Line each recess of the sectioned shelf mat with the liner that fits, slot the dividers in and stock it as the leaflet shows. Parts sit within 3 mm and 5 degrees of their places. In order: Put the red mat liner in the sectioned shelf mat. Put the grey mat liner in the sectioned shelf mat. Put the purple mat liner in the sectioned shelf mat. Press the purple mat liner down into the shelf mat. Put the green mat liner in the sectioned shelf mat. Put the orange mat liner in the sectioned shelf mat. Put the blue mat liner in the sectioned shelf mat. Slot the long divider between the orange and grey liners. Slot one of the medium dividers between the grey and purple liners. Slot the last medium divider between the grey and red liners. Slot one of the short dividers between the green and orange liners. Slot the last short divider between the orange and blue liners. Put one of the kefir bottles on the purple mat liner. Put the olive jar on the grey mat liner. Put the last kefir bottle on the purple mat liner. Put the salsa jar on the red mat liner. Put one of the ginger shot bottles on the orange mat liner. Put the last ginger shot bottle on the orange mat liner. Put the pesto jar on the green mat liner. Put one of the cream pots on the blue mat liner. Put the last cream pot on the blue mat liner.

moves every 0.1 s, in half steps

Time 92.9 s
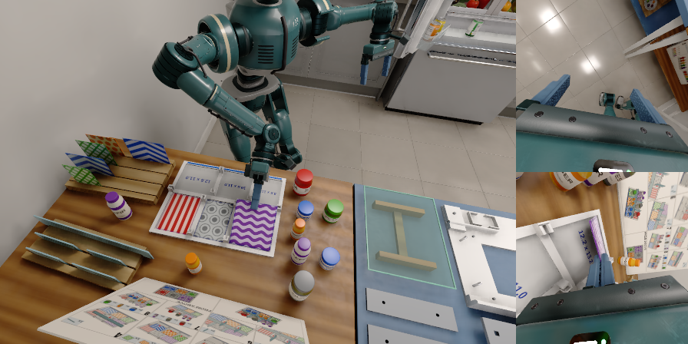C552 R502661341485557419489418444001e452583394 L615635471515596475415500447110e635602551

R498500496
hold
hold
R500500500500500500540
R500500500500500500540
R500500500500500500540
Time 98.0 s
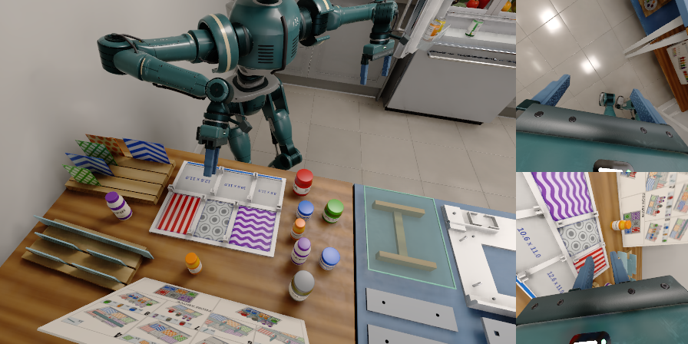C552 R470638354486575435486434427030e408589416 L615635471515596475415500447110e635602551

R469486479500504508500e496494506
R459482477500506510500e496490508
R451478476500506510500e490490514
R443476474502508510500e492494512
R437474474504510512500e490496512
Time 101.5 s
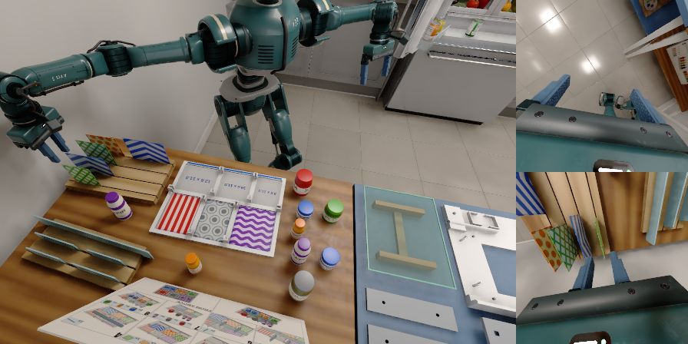C552 R365638368499600500482499402030e393603436 L615636471515596475415500447110e635602551

R500502502
hold
hold
R500502500
R498520500500502500500
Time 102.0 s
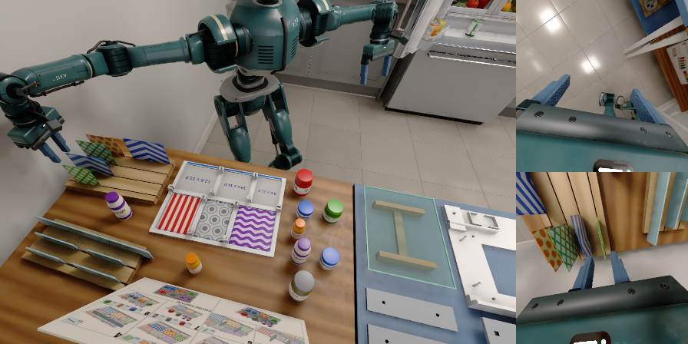C552 R365639369500600500483500402030e393603436 L615635471515596475415500447110e635602551

R496542498500502500483
R496556498
R498556498
R500550500
R500540500
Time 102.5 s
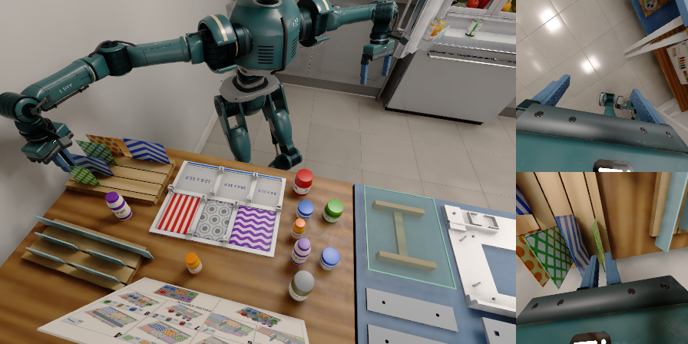C552 R365653369500600500482500402013e392604438 L615635471515596475415500447110e635602551

R500524500
hold
hold
R500500500500502500487
hold
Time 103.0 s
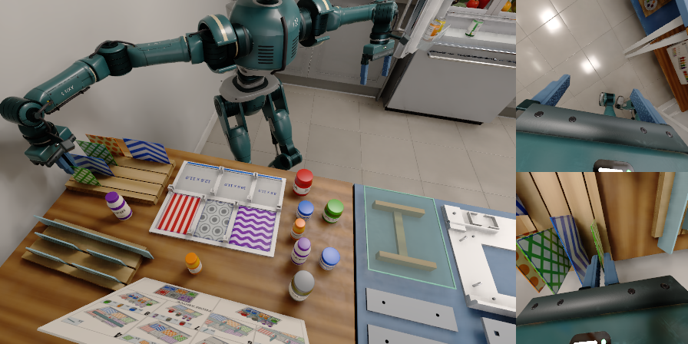C552 R365655369500600500481500402004e392604438 L615635471515596475415500447110e635602551

hold
hold
hold
hold
R500494498
R500486498
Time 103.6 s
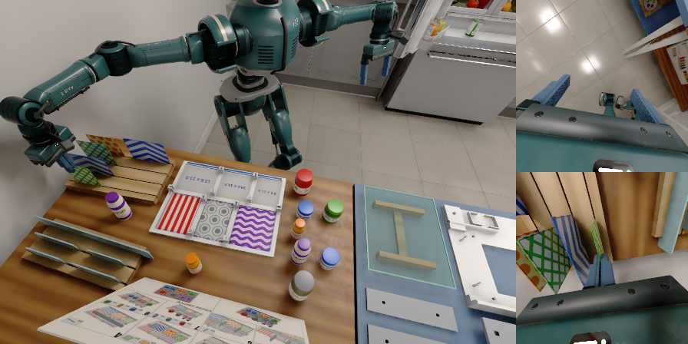C552 R365654369500600501481501402001e392604438 L615635471515596475415500447110e635602551

R500470498
R500458498
R500448498
R502448500498500500500e502502494
R508456500496500500500e498504498
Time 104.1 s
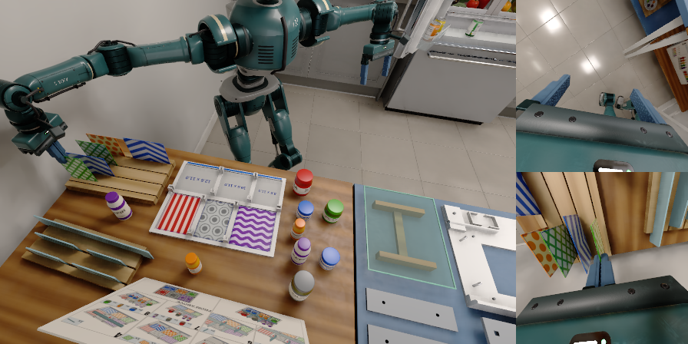C552 R365644369500600500481500402001e393603437 L615635471515596475415500447110e635602551

R520466499494500500500
R546480501490500502500
R576492504486500502500
R598502505484500503500
R608506507484500503500
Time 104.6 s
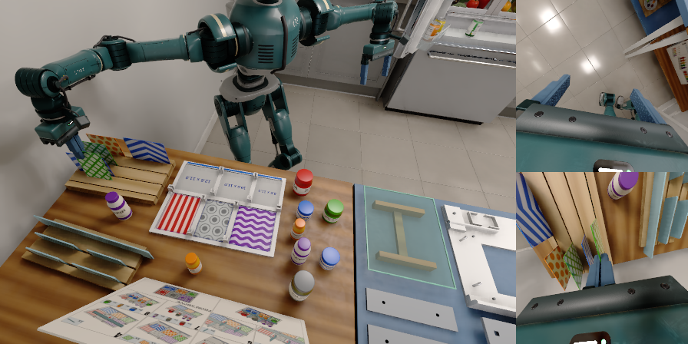C552 R382639369497599488482488402001e389604446 L615635471515596475415500447110e635602551

R614508508484500501500e487512542
R614508508482500501500e491514530
R614508506482500503500e497512520 Le502504498
R614508506482500503500e498506510
R614508504482500501500e500500500
